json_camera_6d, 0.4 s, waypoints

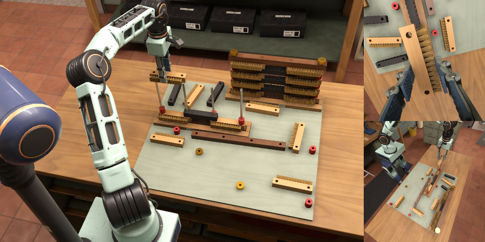R -61 -176 1499, 10 65 76, -27 75 -60, 39. Base. Camera 2131, -11 -64 -76
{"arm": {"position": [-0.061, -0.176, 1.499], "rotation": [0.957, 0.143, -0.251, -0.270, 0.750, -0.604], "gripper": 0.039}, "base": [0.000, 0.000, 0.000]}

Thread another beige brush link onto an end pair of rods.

{"arm": {"position": [-0.055, -0.143, 1.537], "rotation": [0.957, 0.142, -0.251, -0.270, 0.752, -0.602], "gripper": 0.030}, "base": [0.000, 0.000, 0.000]}
